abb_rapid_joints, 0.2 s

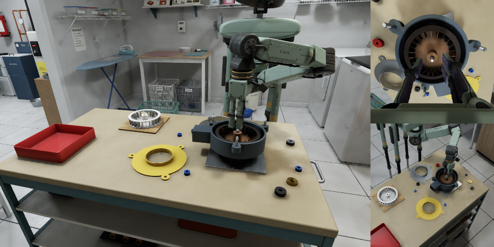R joints -48 112 74 98 66 101 -130, 697 -51 140, 0 0 -100, 96 -28 0, 45. Torso joints 620. Base. Camera 1411 -34 456, -87 -25 -42, -27 96 -3
MoveAbsJ [-47.6,111.9,74.4,98.1,65.7,101.2,-129.9], vmax, fine, tool0;
g_MoveTo 44.9;
Set_torso [619.5];
Set_base [0.0,0.0,0.0];

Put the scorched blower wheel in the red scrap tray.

MoveAbsJ [-47.9,109.6,75.8,100.5,67.9,99.7,-130.9], vmax, fine, tool0;
Set_base [-0.2,-0.2,0.0];
